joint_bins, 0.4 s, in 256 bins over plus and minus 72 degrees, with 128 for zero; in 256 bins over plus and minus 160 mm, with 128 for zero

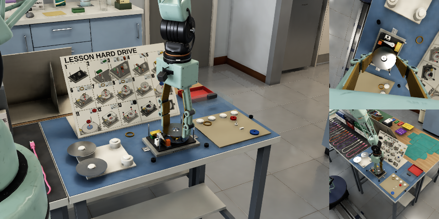R joints -12 56 106 0 18 21, 762 158 62, 0 0 -100, 15 99 0, 93. Torso joints 288. Base. Camera -110 -517 665, 69 57 -44, 64 -77 0

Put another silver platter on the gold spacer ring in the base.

128 130 128 128 127 128 118 128 128 128 128
